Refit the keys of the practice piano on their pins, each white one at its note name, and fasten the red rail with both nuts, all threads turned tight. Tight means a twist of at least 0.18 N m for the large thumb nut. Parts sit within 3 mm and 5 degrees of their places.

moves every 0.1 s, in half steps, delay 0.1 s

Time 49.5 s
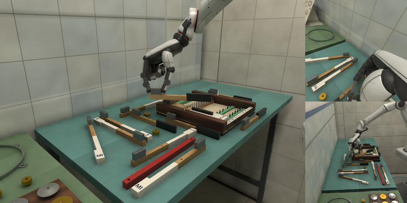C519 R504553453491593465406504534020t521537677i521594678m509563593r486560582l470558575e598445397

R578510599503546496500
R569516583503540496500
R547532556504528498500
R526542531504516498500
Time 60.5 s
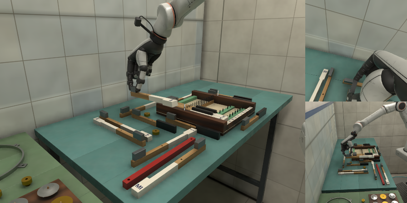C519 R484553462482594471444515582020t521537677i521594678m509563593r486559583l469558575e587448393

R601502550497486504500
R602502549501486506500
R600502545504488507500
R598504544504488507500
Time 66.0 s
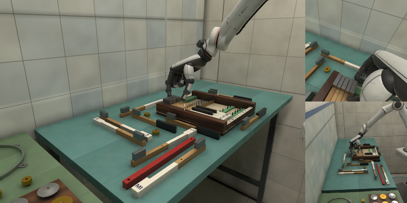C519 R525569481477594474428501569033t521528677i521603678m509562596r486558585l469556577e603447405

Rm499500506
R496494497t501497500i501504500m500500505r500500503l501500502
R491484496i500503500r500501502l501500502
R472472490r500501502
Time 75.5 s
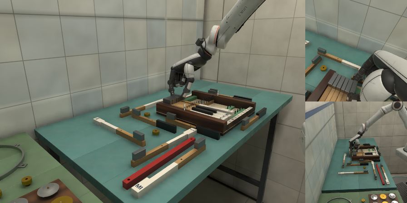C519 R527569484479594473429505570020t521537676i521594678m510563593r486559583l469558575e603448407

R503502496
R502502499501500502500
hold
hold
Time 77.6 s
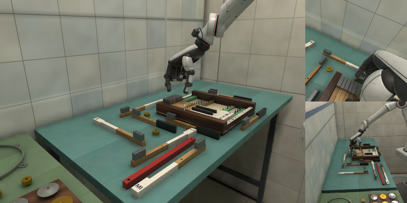C519 R525561476489597477429509570044t521521677i521611678m509562605r486556592l469557583e604443397

R483500448511496478500
R483500448513496479500l500499501
R484502450516496480500
R483502448520496482500
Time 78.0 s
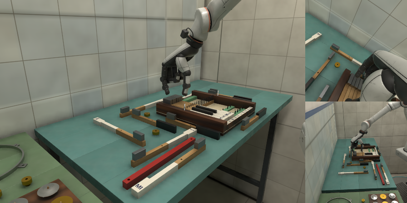C519 R522561465504599485430514570044t521521676i521611678m509562605r486557594l470556584e602440389

R483500448522496486500
R485502451522496490500
R488504454521498493500
R490512457519498494500
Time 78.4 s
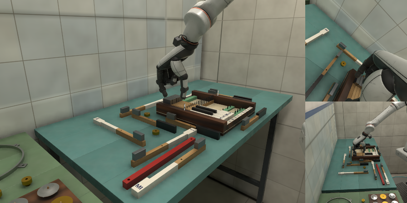C519 R519561457513599499429510570044t521521676i521611678m509562605r486557594l469555585e602437381

R490522462518498495500
R491530466517500498500
R493538472513500499500
R496542480509500500500
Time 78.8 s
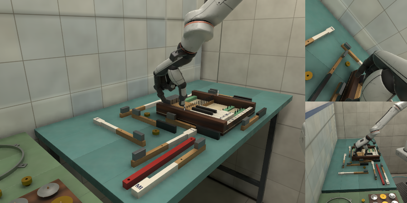C519 R517564449517598513429502571044t521521676i521611678m509562605r486557594l469555585e601437376

R497532490
R498518496
hold
hold
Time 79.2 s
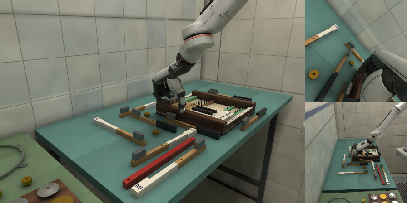C519 R516571446517597517429500571044t521521676i521611678m509562605r486557594l469555585e598438377

hold
R503502501
Rt500502500i500499500
R503506501500498500500t500506500i500495500
R501514502
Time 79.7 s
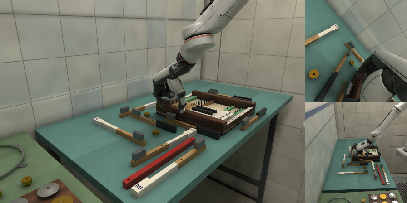C519 R516571447517597517429500570043t521522677i521611678m509562605r486557594l469555585e598438377

R501524502t500505500i500495500
R500532500t500504500i500495500
R502528499t500504500i500495500
R502518499t500504500i500495500
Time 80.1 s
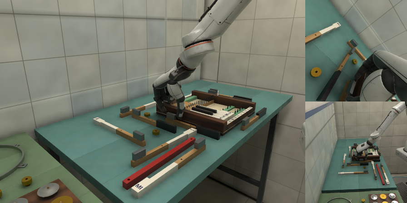C519 R516576447517597517429500570034t521529677i522605678m509562605r486557594l469555585e595439379

R500508500t500504500i500495500
Rt500504500i500494500
Rt500504500i500494500
Rt500504500i499494500
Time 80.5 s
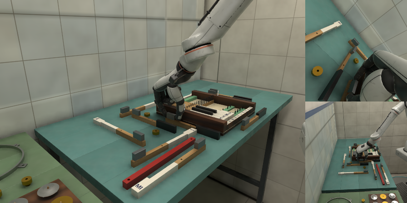C519 R516578447517597517429500570026t521533677i522599678m509562605r486557594l469555585e594440379

Rt500504500i499494500
Rt500504500i500494500
Rt500501500i500497499
Rt501504499i501494498m500500498r500501498l501500498
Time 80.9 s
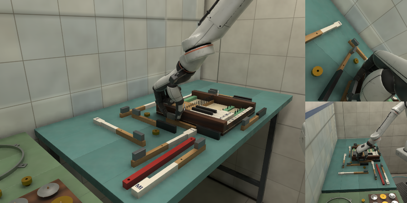C519 R516578447517597517429500570021t521536677i521595679m509562605r486557594l469555585e594440379

Rt501505499i501493498m500500495r500500496l501501496
Rt500507499r500500496
Rm500500495r500500496l501501496
R500492500m500500496r500500496l501501497
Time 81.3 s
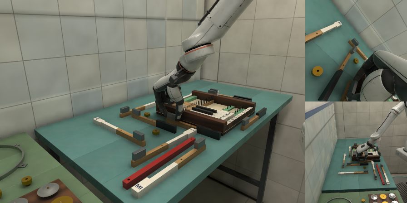C519 R516578447517597517429500570021t522536677i522593678m509562601r486557591l470556581e594440379

R500480500m500500496r500501496l501501497
R501456502m500500496r500501496l500501497
R503432505
R508416523m500500497r500501497l500501498
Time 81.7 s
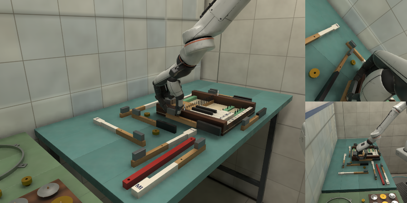C519 R516571447517597517429500570020t521536677i522593678m509563595r486558585l470558577e597438378

R516416546
R525438575496500497500
R532462603495500496500r500502499
R537490617495500496500
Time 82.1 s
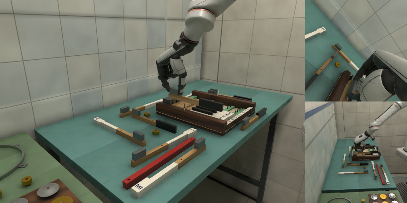C519 R520555457517597517429500570020t521536677i522593678m509562593r486558583l469558575e605435375

R538508614498500496500
R533524596
R525538573501500497500
R513536541
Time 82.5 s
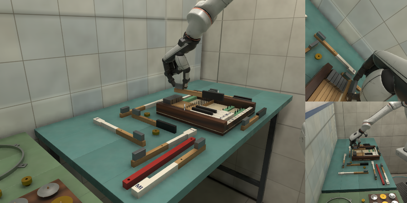C519 R527556480519597514429504570020t521536677i522593678m509562593r486560583l469558575e602439386

R507526517
R502512504503498501500
hold
hold
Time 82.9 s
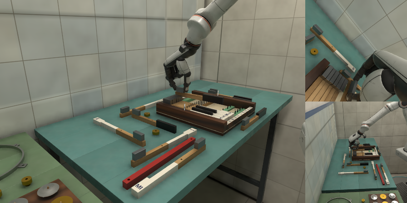C519 R529562486520597514428505570020t521536677i522593678m509562593r486560583l469558575e599442391

R495504496500502500500
R492506493499504498500
R494506494
R498506496
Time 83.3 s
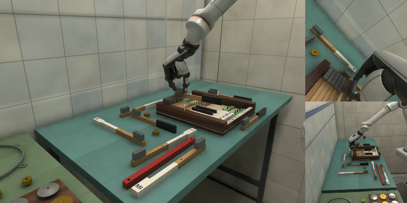C519 R528562486520597513429505570020t521536677i522593678m509562593r486560583l469558575e599442391

R502510499
R500512500t501506499i500494499
R500514500
R502512499
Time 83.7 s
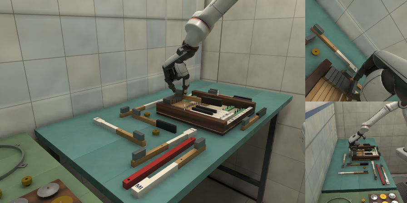C519 R528564485521597513430506571020t521536677i522593678m509562593r486560583l469558575e598442392

R502508499
hold
hold
hold
R502508499498500501500
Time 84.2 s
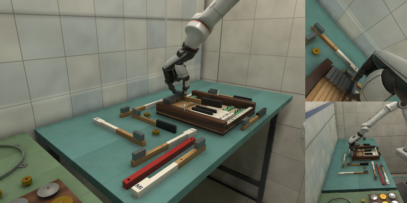C519 R528566485521597513429506571020t521536677i521593678m509562593r486560583l469558575e597443393

R502514499
R502518499499500503500
R502518499
R502514499502500504500
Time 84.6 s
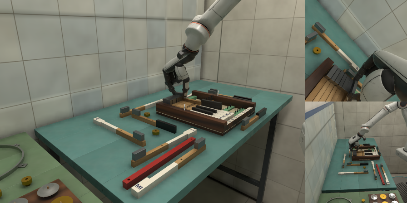C519 R528568485520597512429505571020t521536677i521593678m509562593r486560583l469558575e597443394

R503508496504500503500
R503504496504500503500
R501502497502500504500
hold
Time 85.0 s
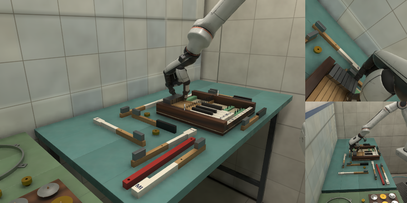C519 R529570485518597514429503571020t521536677i521593678m509562593r486560583l469558575e597443394

hold
Rt501505499i501496499
R502500499t500502500i500499500
Rt500499500i500501500
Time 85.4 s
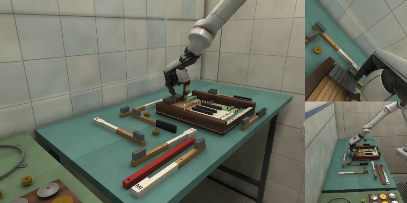C519 R528570485517597515429502571021t521536677i522594678m509562593r486560583l469558575e597443394

Rt500498500i500501500
Rt500498500i500502500
Rt500498500i500502500
Rt500495500i500506500m500500502r500499502l500499501
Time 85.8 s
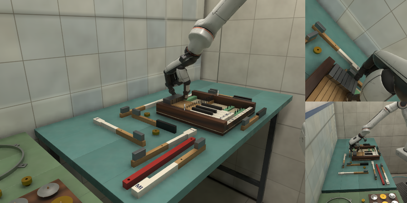C519 R529570485517597515429502571024t521534677i522596679m509562593r486560583l469558575e597443393

Rt500491500i500511500m500499507r500498506l500499502
Ri500511500m500499507r500498507l500499502
R501498497t500501500i500500499m500500508r500499507l500499502
R497488495501498502500t500499500i500501500m500500506r500499504l500500502
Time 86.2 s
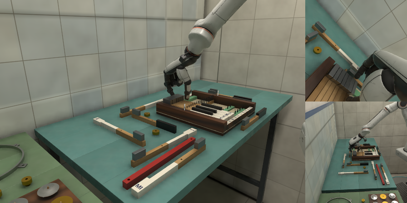C519 R529570485517597514429502571036t521526677i522606679m509561599r486558588l469557577e597443393

R492476486499494503500t501495500i500505500r500500503l500500502
R482466471496488502500t500493499m500500502r500500502l501500502
R474462457495482503500l500500502
R469472448494478506500l500500502
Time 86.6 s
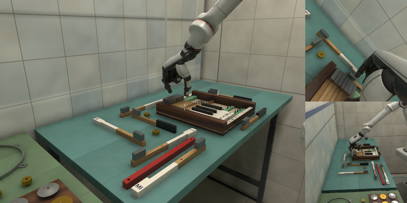C519 R526565482515598515426501567042t521523677i521610678m509561605r486557593l469557580e600441390

R468488447492476507500l500500502
R467498445490476508500m500500501l501500502
R464500440489474506500
R463502433488472507500l501499502
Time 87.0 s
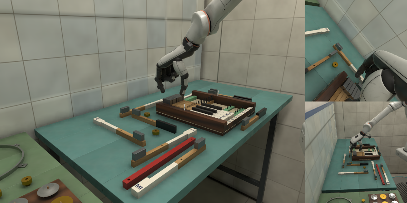C519 R518561469508599512414501551044t521521676i522611678m509561605r486557593l469557582e602439386

R462502427488468507500
R461500421485466506500
R459500413485464506500
R462502414485464506500
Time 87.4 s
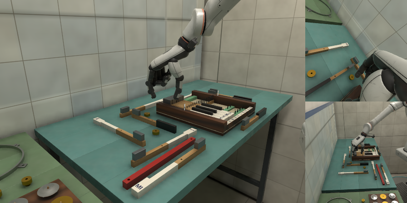C519 R509561452503600505404501528044t521521676i522611678m509561606r486557593l470556584e601439384

R463502413482464505500
R466502414481464503500
R468502413482464501500
R470504413484464500500
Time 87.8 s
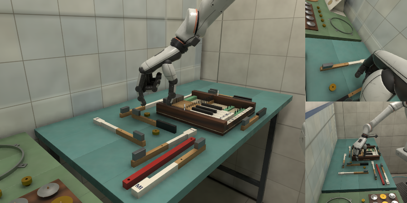C519 R502561435500600497400501504044t521521676i522611678m509561606r486557593l470556584e599439384

R470504413484464500500
R472504413483464498500
R475502413482464496500
R479502413482464496500
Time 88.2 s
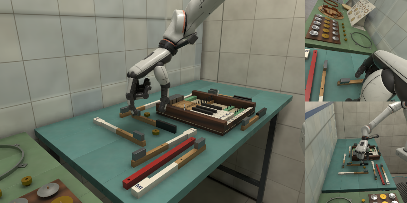C519 R494561413505599486404501473044t521521676i522611678m509561606r486557593l470556584e593442385

R480504415484464495500
R481506417485464494500
R484512417484464493500
R487522423486466492500
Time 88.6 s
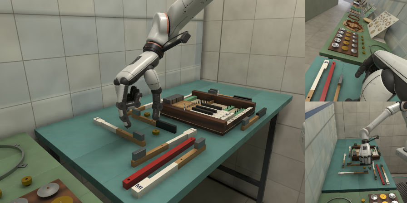C519 R490561394513597479415500448044t521521676i522611678m509561606r486557593l470556584e584446385

R491536434489472492500
R493546451491480496500
R498544471494488497500
R499530487
